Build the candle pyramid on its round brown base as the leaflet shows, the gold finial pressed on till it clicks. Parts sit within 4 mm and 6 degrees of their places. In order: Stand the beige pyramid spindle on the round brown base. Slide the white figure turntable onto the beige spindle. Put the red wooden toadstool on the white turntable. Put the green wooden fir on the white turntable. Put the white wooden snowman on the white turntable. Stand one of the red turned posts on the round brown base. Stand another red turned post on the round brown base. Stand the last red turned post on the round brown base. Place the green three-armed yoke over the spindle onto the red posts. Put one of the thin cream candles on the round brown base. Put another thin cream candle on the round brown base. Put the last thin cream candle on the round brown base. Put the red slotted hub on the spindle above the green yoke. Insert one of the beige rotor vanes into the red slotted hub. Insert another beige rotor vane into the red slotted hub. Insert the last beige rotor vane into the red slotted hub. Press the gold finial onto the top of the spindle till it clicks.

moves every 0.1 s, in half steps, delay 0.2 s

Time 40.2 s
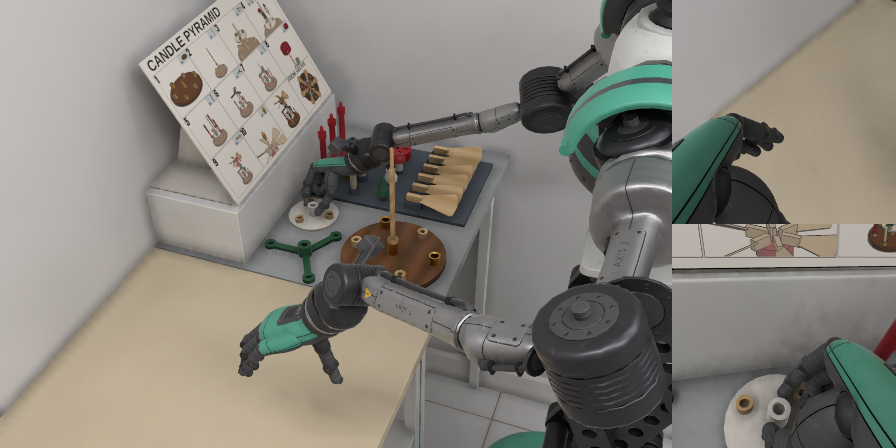C538 R473760599461587470441501580014t516527624i515566625m506544574r490540566l479539559e583686573 L471708443500600500593500465096t515512623i521394624m504394625r487393622l472396602e546630372

Rt499503500i500496500
Rt499503500i500496500
Rt500499500i500499500
Rt501505499i501494498m500500499r500500499
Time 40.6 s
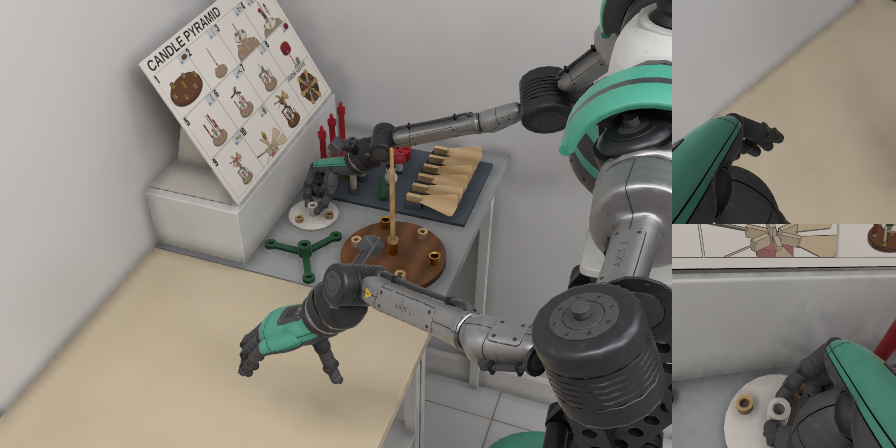C538 R473760599461587470441501580009t515529624i515562626m506544574r490540566l479539559e583686573 L471708443500600500593500465096t515512623i521394624m504394625r487393622l472396602e546630372

Rt501511497i502489496m500500497r500500497l501500498
Rt501514496i502487496
Ri502489496m500500497r500500497l501501497
Rt501514496i502488496m500500497r500500497
Rm500500497l501500497
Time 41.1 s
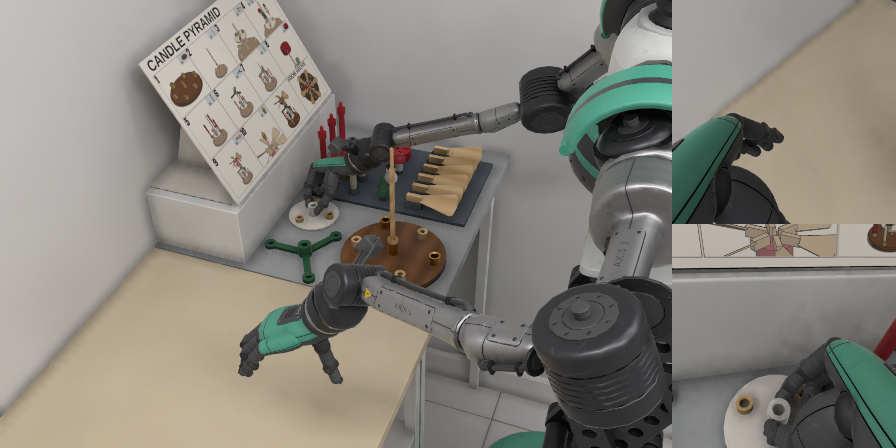C538 R473760599461587470441501580007t515530624i516560625m506544571r490540563l479539558e583686573 L471708443500600500593500465096t515512623i521394624m504394625r487393622l472396602e546630372

Rm500500497r500500497l500500498
hold
R500496500m500500497r500501497l500500498
R500484500
R502468500m500500497r500501498l500501498
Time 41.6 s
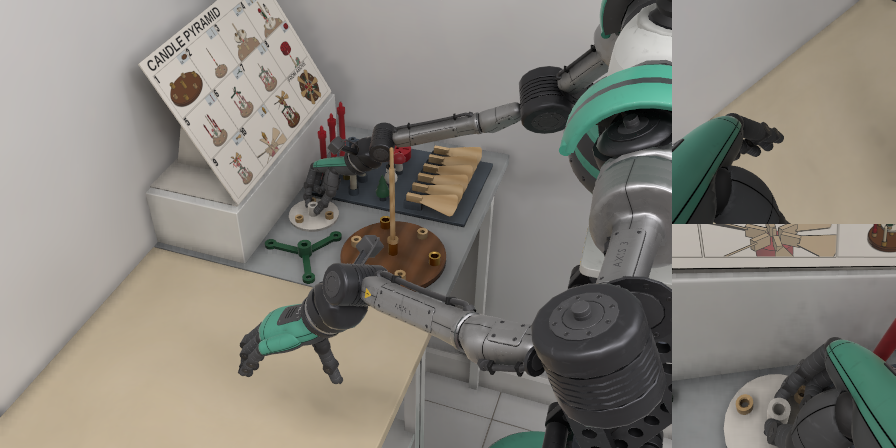C538 R473760599461587470441501580007t515530624i516560625m506544567r490540560l479539554e583686573 L471708443500600500593500465096t515512623i521394624m504394625r487393622l472396602e546630372

R502440498
R504418496t502513496m500501498r500501498l500501499e534502526
R509410493e534500528
R513406487e532500524
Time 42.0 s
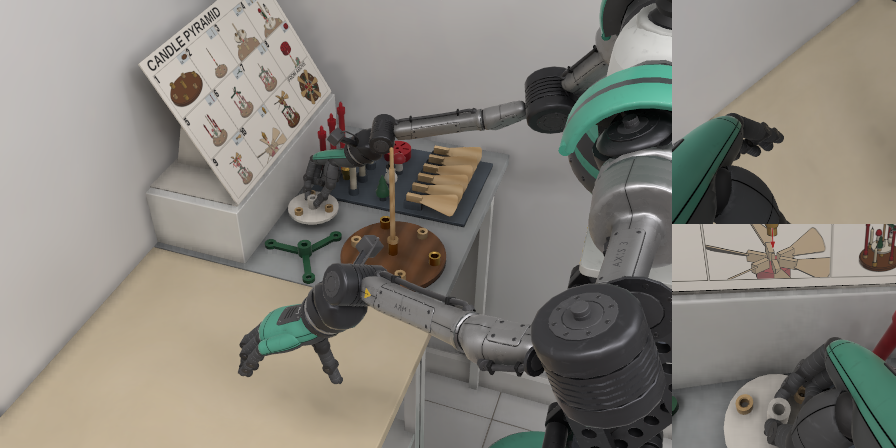C538 R473751599461587471441501581007t515530624i516560625m507544564r490541557l479540552e589687577 L471708443500600500593500465096t515512623i521394624m504394625r487393622l472396602e546630373

R521400479r499501499l500501499e535500522
R528392472e537498522
R539388462e537498522
R547388455498498498500
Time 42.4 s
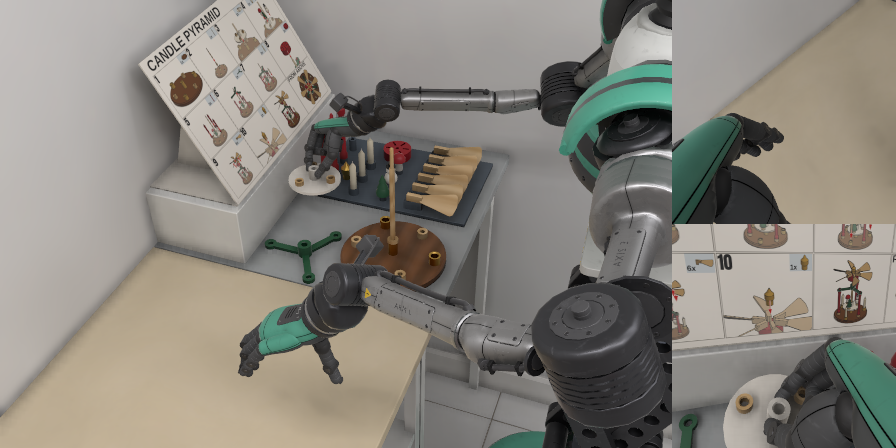C538 R478726595461587471441500581008t516530624i516560625m507545563r490542556l478541551e597687581 L471708443500600500593500465096t515512623i521394624m504394625r487393622l472396602e546630373

R551388451
R554392447
R562406440
R571422431
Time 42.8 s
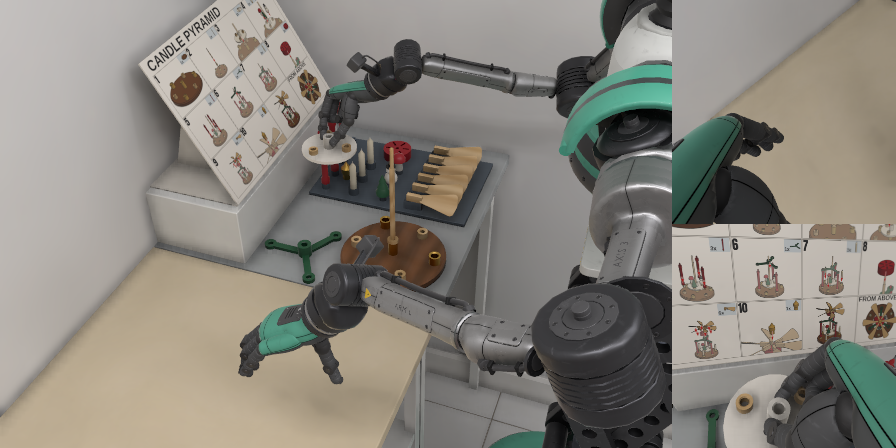C538 R487705587461587471441500581008t516530624i516560625m507545563r490542556l478542551e603687585 L471708443500600500593500465096t515512623i521394624m504394625r487393622l472396602e546630372

R581446421
R584468419e542508497
R571486433e538506497
R551498449
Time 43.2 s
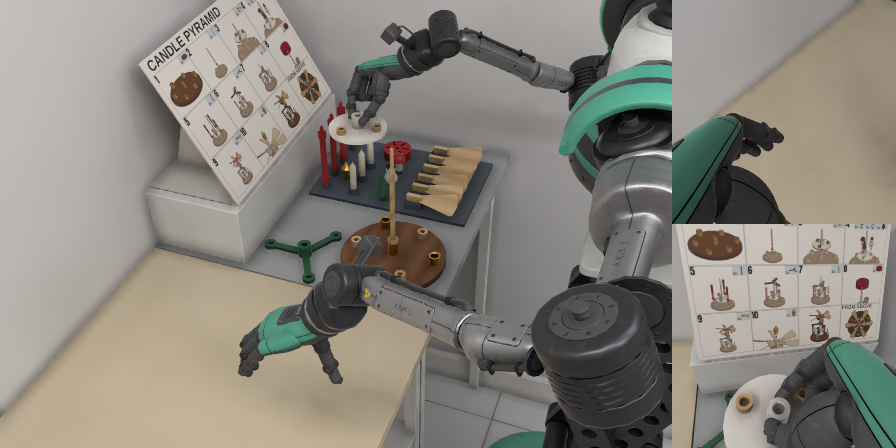C538 R503690572460587471442500581008t516530624i516560625m507545563r490542556l478542551e611688585 L471708443500600500593500465096t515512623i521394624m504394625r487393622l472396602e546630373

R530512472
R511524487
R502518496
hold
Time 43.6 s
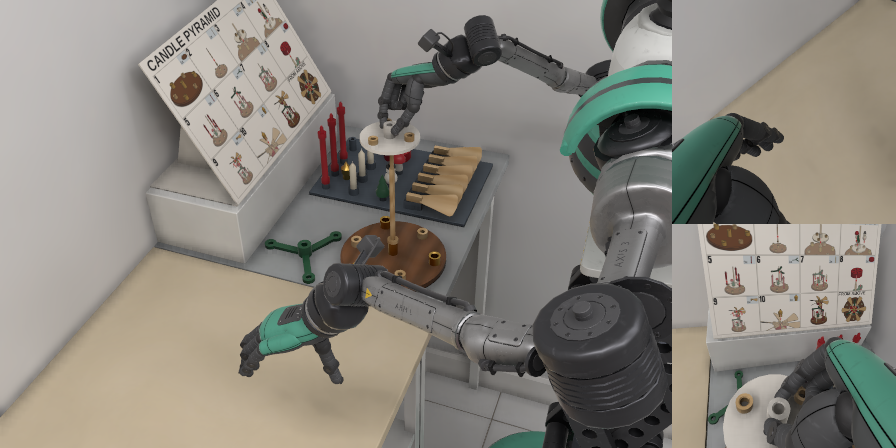C538 R512690563461587471441500581008t516530624i516560625m507545563r490542556l478542551e617690583 L471708443500600500593500465096t515512623i521394624m504394625r487393622l472396602e546630372

hold
hold
R500504502502496500500
R500512502504494500500
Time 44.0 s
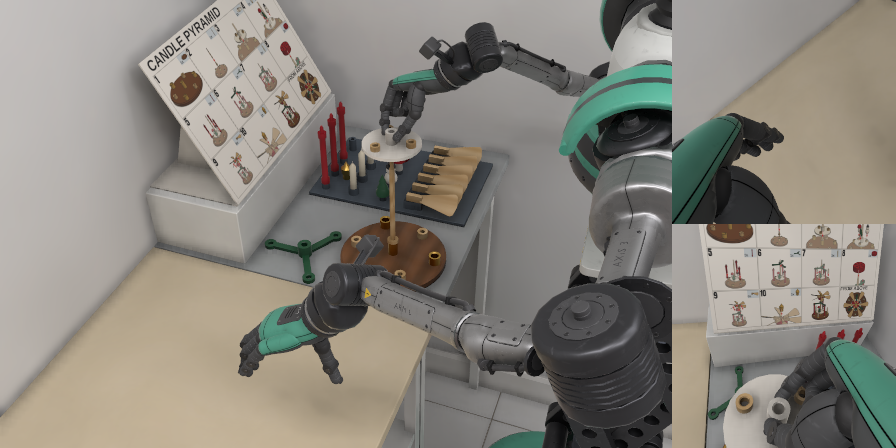C538 R512692562461587471441501581008t516530624i516560625m507545563r490542556l478542551e617690583 L471708443500600500593500465096t515512623i521394624m504394625r487393622l472396602e546630373

R500518502
R500524500
R500534500
R500542500
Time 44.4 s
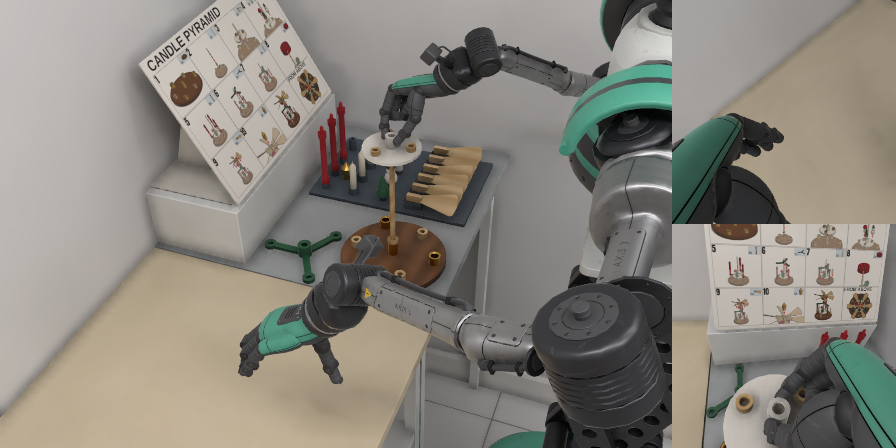C538 R512696563462588471439500579008t516530624i516560625m507545563r490542556l478542551e620689583 L471708443500600500593500465096t515512623i521394624m504394625r487393622l472396602e546630372

R502540500
R502534500
R500534500
R500542500e514500499
